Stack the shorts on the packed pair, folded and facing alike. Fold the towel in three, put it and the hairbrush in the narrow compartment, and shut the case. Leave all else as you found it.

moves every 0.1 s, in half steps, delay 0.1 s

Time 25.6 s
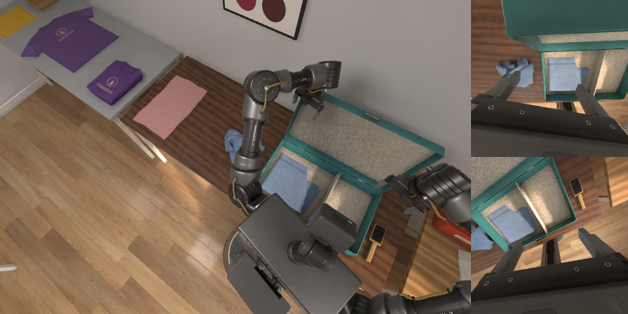C567 R632697287500600500565500424110e643631226 L571710393500600500565500424110e514637365

hold
B497500500
B488500500
B475500500
B463500500
B453500500
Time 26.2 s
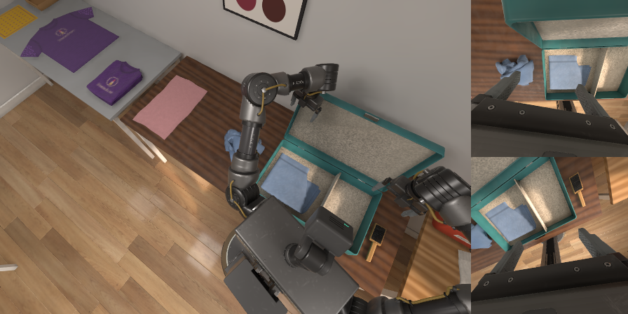C567 R628698284499600499565500424110e639631223 L567711389499600499565500424110e510637362

B445500500
B438500500
B435500500
R500500500 L500500500 B435500500
B436500500
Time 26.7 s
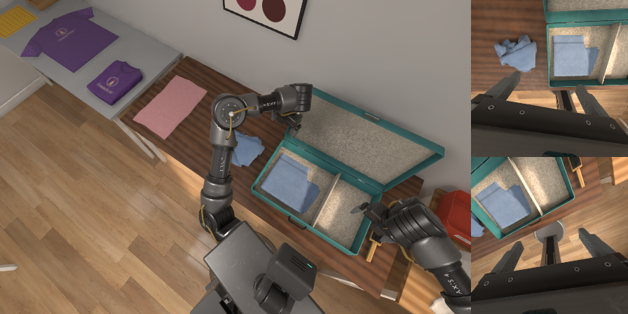C567 R600697260500600500565500424110e611631199 L539710366500600500565500424110e482637338

B440500500
B447500500
B456500500
B466500500
B478500500
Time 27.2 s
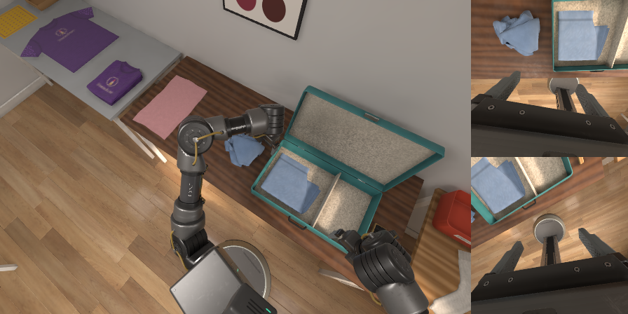C567 R580697242500600500565500424110e592631182 L519709348500600500565500424110e463637321

hold
hold
hold
hold
hold
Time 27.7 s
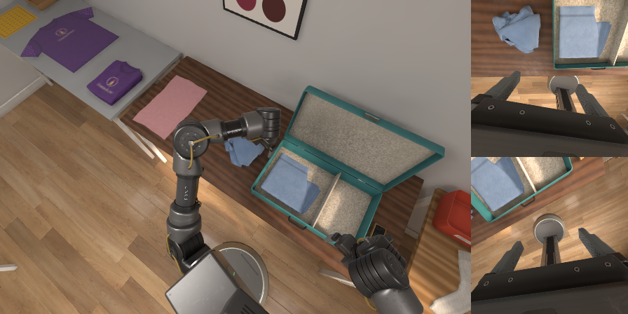C567 R579698242500600500565500424110e590631180 L518710347500600500565500424110e461637319

hold
hold
hold
hold
hold
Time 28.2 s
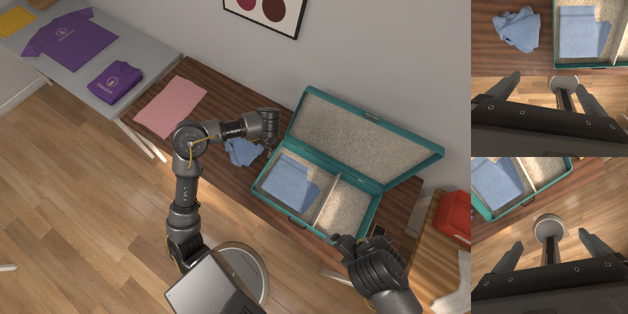C567 R579697242500600500565500424110e590631180 L518710347500600500565500424110e461637319

hold
hold
B500500503
B501500509
B502500516
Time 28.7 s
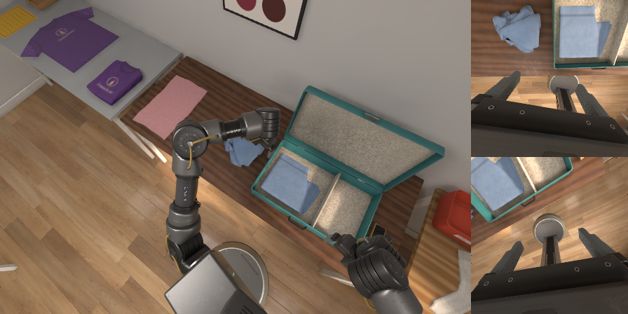C567 R578697242500600500566500425110e590631180 L517710347500600500566500425110e461637319

B502500522
L497500502 B502500528
L496500500 B503500534
B504500540
R498500501 B505500545
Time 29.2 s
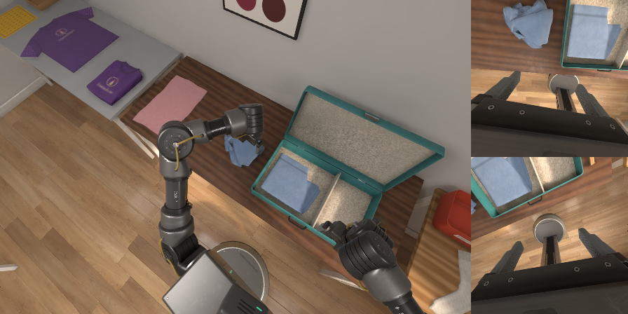C567 R573697254500600500574500433110e592631195 L499710352500600500574500433110e447637318

R499500503 B505500552
L498500501 B506500557
B506500561
B507500566
B507500570
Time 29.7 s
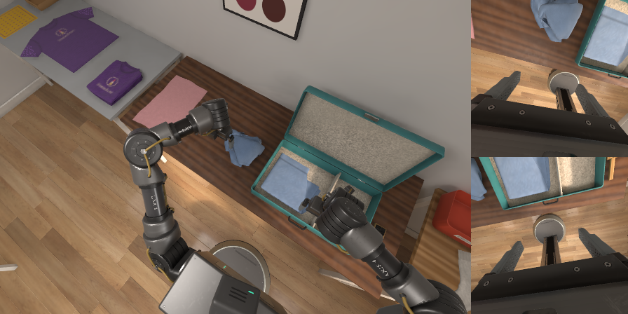C567 R559697276500600500587500450110e590631221 L467710355500600500587500450110e422637310

B507501575
R498500501 B508501578
L497500499 B508501579
L497500499 B508501582
B508501584
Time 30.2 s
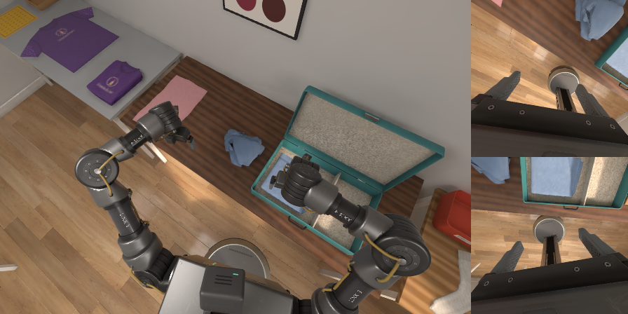C567 R536698297500600500596500474110e582631248 L427710350500600500596500474110e398637297

B509501585
B509501587
B509501588
B509501588
B508501586
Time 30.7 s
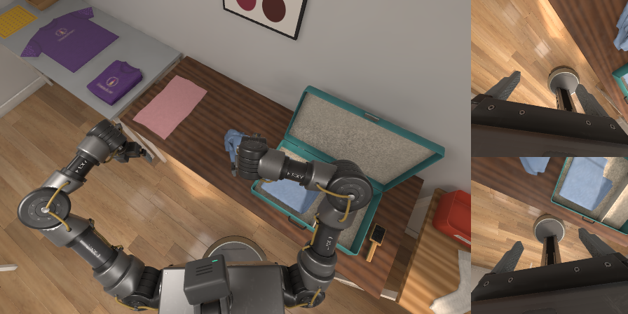C567 R502697314500600500600500505110e561631282 L382710329500600500600500505110e371637270

B508501587
B508501583
B509501584
B508501580
B508501578
